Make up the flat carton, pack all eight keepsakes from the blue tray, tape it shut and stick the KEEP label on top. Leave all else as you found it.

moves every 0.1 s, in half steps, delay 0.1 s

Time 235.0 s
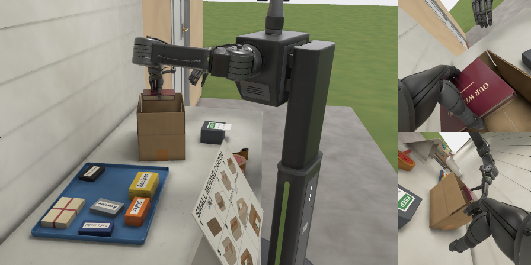C523 R501627698468593481453467419070t513498604i517580605m504581605r490582602l477582589e589576696 L458629649500600499511499401080t512515601i518402599m503403602r489402598l477412585e459562554

L507630503e510574535
L502634496
L501636494
L500636493
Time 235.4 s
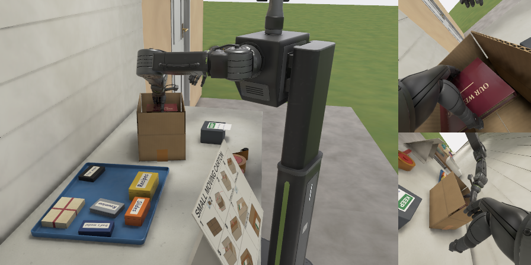C523 R501627698468593481453467418070t513498604i517580605m504581605r490582602l477582589e589576696 L459651650501600500510500401080t513515601i518402599m503403602r490403598l477412585e460574559

L500636493
L500632493e535586534
L500612493
L498590494
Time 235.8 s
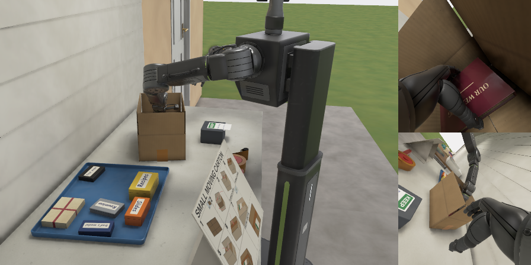C523 R501627698468593481453467418070t513498604i517580605m504581605r490582602l477582589e589576696 L459673650501600500510500400080t513515601i518402599m503403602r490403598l477412585e465588564

L497564492
L497544492
L498524494
hold
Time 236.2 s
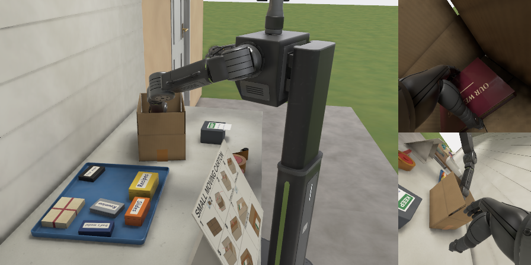C523 R501627698468593481453467418070t513498604i517580605m504581605r490582602l477582589e589576696 L459682649501600500510500401080t513515601i518402599m503403602r490403598l477412585e469594566

hold
hold
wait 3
L503496493t498468504r500511504
hold
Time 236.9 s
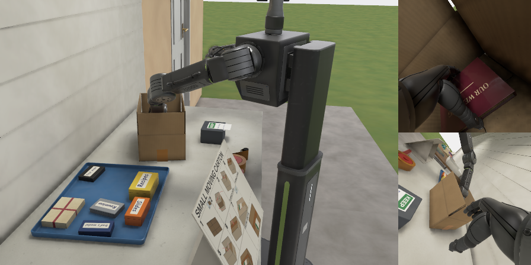C523 R501627698468593481453467419070t513498604i517580605m504581605r490582602l477582589e589576696 L458683649500600500510500401080t513515601i518402599m504403602r490403598l477412585e469595566

hold
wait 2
L502498496t498484504i500510504m500508502r500506502
Lt499500500i500500501m500500501r500500501
Lt500501499i500499499m500499499r500499499l500499499
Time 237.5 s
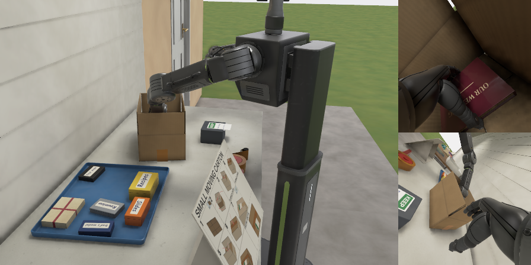C523 R501627698468593481453467419070t513498604i517580605m504581605r490582602l477582589e589576696 L458683649500600500510500401080t513516601i518402599m503403602r489403598l477412585e469595566

Lt500501499i500499499m500499499r500499499l500498499
Lt500501499i500499499m500498498r500498498l500497498
Lt500502499i500498498m500497498r500497498l500497498
Lt503509494i500492493m500492493r500492494l499490492
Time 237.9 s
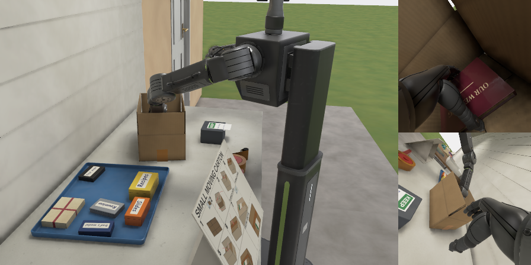C523 R501627698468593481453467419070t513498604i517580605m504581605r490582602l477582589e589576696 L458683649500600500510500401080t513518599i518399597m503400600r489400597l477409583e469595566

Lt500514487i500491493m500489491r500491492l498487488
Lt497510491r500491492
Lt498504496i500497498m500495496l498494493
Lt499501499m500499498
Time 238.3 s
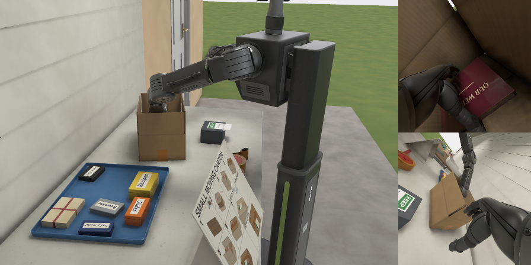C523 R501627698468593481453467419070t513498604i517580605m504581605r490582602l477582589e589576696 L458683649500600500510500401080t513531589i518390590m503390592r489390588l475397572e469595566

hold
L505486496l500499499
L506466495498500501500
L506436495e476452490
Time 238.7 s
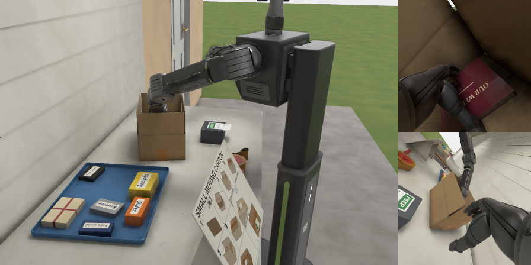C523 R501627698468593481453467419070t513498604i517580605m504581605r490582602l477582589e589576696 L459682649500600500510500401080t513531589i518390590m503390591r489389587l474395569e468593565

L505406496e468434483
L505380496e465420471
L505358496e465412469
L505346496e469406468
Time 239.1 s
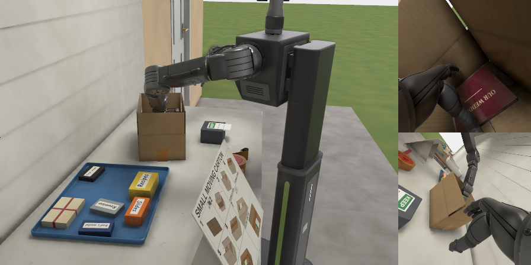C523 R501627698468593481453466419070t513498604i517580605m504581605r490582602l477582589e589576696 L459667649499600500510500401080t513531589i518390590m503390591r489389587l474394569e463581561

L503338498e476404470
L502338496e482406471
L503336498e489410471
L496350481t500495505i500507506m500505505r500506505l502505506e491418460
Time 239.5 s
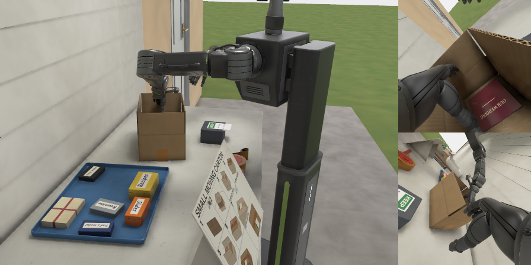C523 R501627698468593481453466419070t513498604i517580605m504581605r490582602l477582589e589576696 L459644649499600500511500401080t513531589i518390590m503390591r489389587l474394569e459569557

L482372451499500498500t500490509i500513510m500511509r500511509l502509510
L464408413499498498500t500489509i500513509m500512509r500511509l502510510
L445448377499496498500t500492506i500508505m500506504r500505504l501505504
L435476355499494498500m500501500r500505503l500503503e495496363
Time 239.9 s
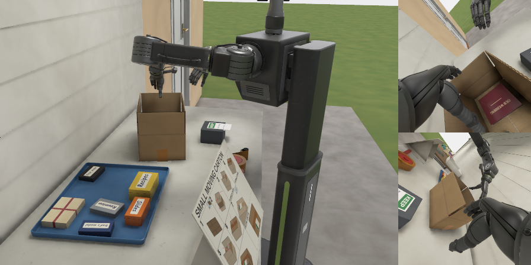C523 R501627698468593481453466419070t513498604i517580605m504581605r490582602l477582589e589576696 L455621641499600500511500401080t513522598i518402599m503400599r489399596l476404579e457557542

L429492344499494498500t500500499i500506502m500502500e505504356
L430498341499494498500t500506495i500501500m500502501r500502501e516508358
L429500339499492498500t500501499i500499500m500503502r500501501e525512364
L429500339t500493503i499500500m500499500
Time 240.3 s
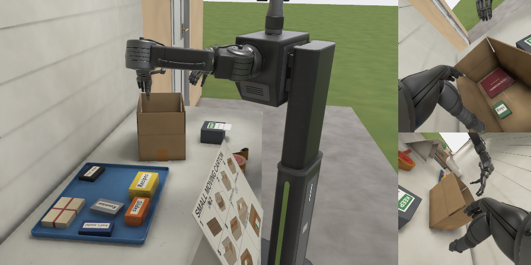C523 R501627697468593481453467419070t513498604i517580605m504581605r490582602l477582589e589577696 L444620616500600500515500401080t513523597i518406601m503402600r489402597l476405581e459558518

L429500339500494500500t500479507i499509503m500503500
L429502339500492500500t500499500i500499500m500500501
L429506339500488500500t500498501i500501500m500501501
L428516342497482500500t500490502i500505501m500504501
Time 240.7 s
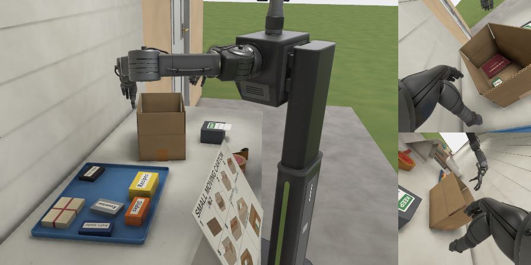C523 R501627697468593481453467418070t513498604i517580605m504581605r490582602l477582589e589576696 L432620590500600501519501402080t513512601i517407602m503403600r489402598l476405581e466562498

L429530344497476500500t500504498i500497498m500500501
L432544347497468500500m500499500
L433552349500462500500
L434556350498458501500
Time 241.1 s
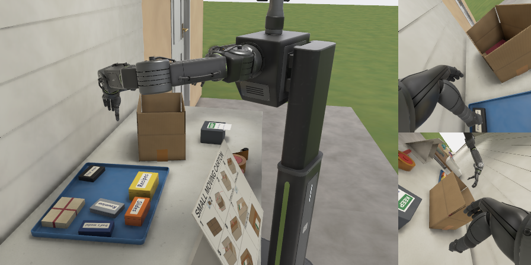C523 R501627697468593481453467418070t513498604i517580605m504581605r490582602l477582589e589576696 L420625565500600500533500405080t513515600i517405600m503403601r489402598l476405581e475565486

L436558349498456501500t500502500
L436558349498456501500
L434558350498456501500
L435564355498452501500
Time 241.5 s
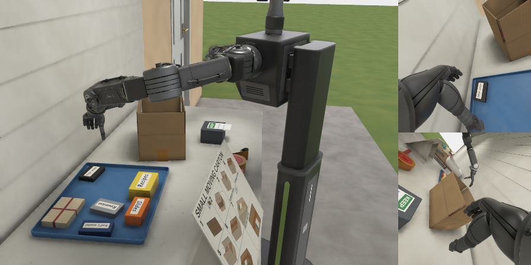C523 R501627697468593481453467418070t513498604i517580605m504581605r490582602l477582589e589576696 L410633543500600500552500415080t513518599i517403599m503403601r489402598l476405581e479567482

L437572358498444501500
L440586366498434501500e480512517
L444598375498424501500e472516533
L449604384497416502500e463528544
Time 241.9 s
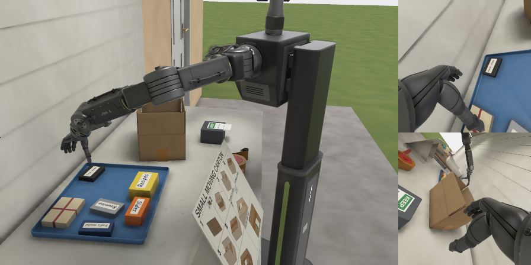C523 R501627697468593481453467418070t513498604i517580605m504581605r490582602l477582589e589576696 L398647517501600501579500438080t513518599i517403599m503403601r489402598l476405581e477569483

L450606390497414502500e458542558
L459596409498426504500
L472582437498448504500
L484558465498470504500
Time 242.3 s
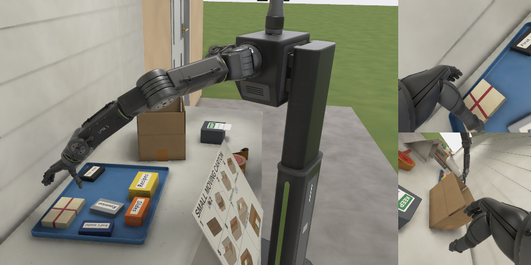C523 R501627697468593481453467418070t513498604i517580605m504581605r490582602l477582589e589576696 L391664500501600500598499479080t513518599i517403599m503403601r489402598l476405581e472577491

L494534485
hold
L502504499
L501500502500500500500
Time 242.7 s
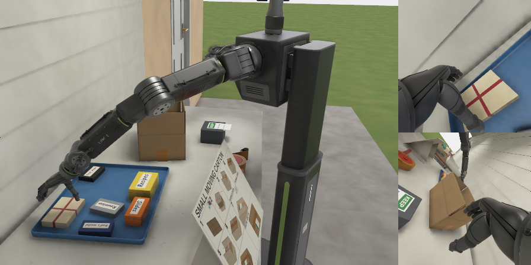C523 R501627697468593481453467418070t513498604i517580605m504581605r490582602l477582589e589576696 L389670497500600500599500488080t513518599i517403599m503403601r489402598l476405581e471580494

hold
hold
hold
hold
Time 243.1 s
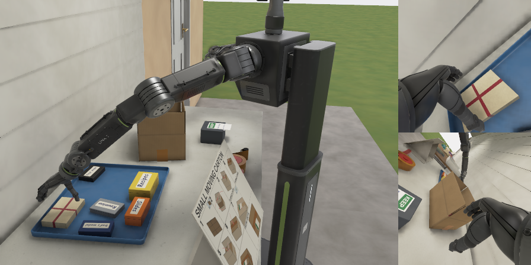C523 R501627697468593481453467418070t513498604i517580605m504581605r490582602l477582589e589576696 L389670497500600500599500488080t513518599i517403599m503403601r489402598l476405581e471581494

hold
L504498502
L505498504
hold
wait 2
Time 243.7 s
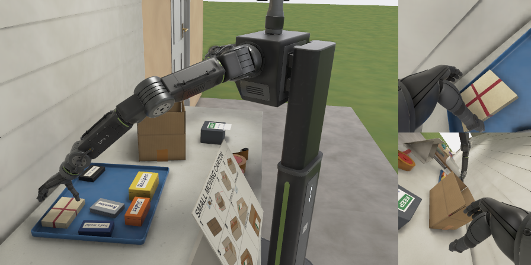C523 R501627697468593481453467418070t513498604i517580605m504581605r490582602l477582589e589576696 L389670497500600500599500488080t513518599i517403599m503403601r489402598l476405581e471580494

L501516502500498500500
L500536503
L501550502500498500500
L503552500500498500500
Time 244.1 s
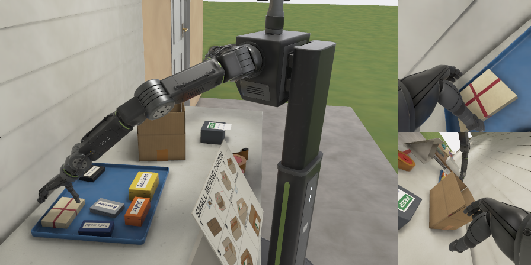C523 R501627697468593481453467418070t513498604i517580605m504581605r490582602l477582589e589576696 L389675498500600500599500488080t513518599i517403599m503403601r489402598l476405581e470585497

L506542498
L509530499
L513518498
L514510499
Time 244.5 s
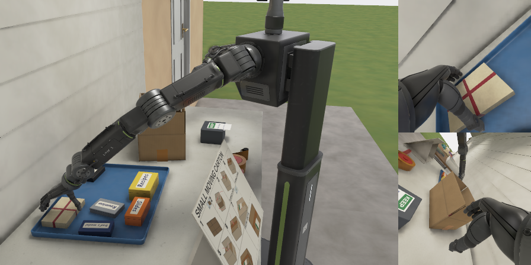C523 R501627697468593481453467418070t513498604i517580605m504581605r490582602l477582589e589576696 L390681497500600500599500489080t513518599i517403599m503403601r489402598l476405581e471592500

L513508498
L513510498
L513510498
L514508499m500503502
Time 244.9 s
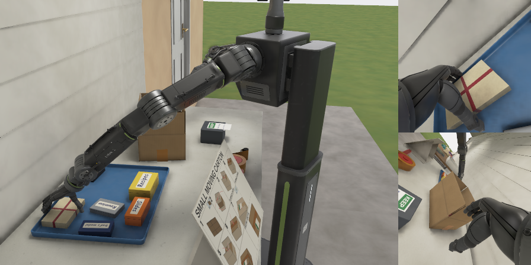C523 R501627697468593481453467418070t513498604i517580605m504581605r490582602l477582589e589576696 L391682497499600500599501489080t513518599i517403599m504399599r489402598l476405581e472592499

L512506499i500501501m500505502
Lm500507503
Li501503502m500509503
Lt500497501i501505503m500506502r500504502l500508505
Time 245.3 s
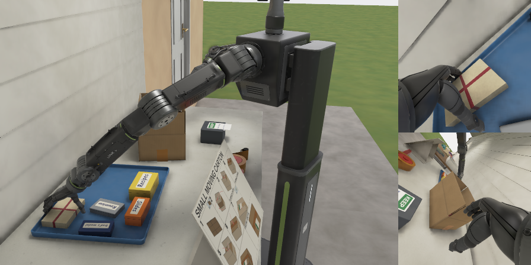C523 R501627698468593481453467418070t513498604i517580605m504581605r490582602l477582589e589576696 L392682497499600500599501489080t513518599i517401599m503397599r489402598l476405581e472591497

Lt500495502i500508504m500505501r500506503l500509506
Lt500496502i500509505r500501501
Lt500499501i500510505m500504501r500499499l500502502
Lt500500501i500511505
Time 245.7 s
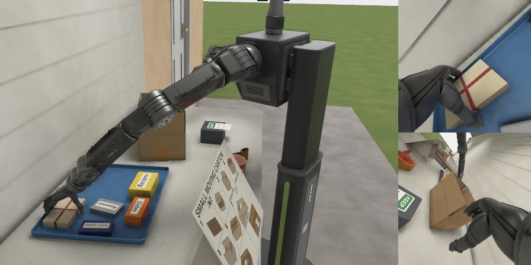C523 R501627697468593481453467418070t513498604i517580605m504581605r490582602l477582589e589576696 L392682497499600500599501489080t513514601i517402600m504396598r489405599l476414587e472591497

Lt500499501i500512505l500501501
Lt500495502i500512504m500503501l501504502
Lt500493502i500501500l500504502
Lt500494502m500503501r500499500
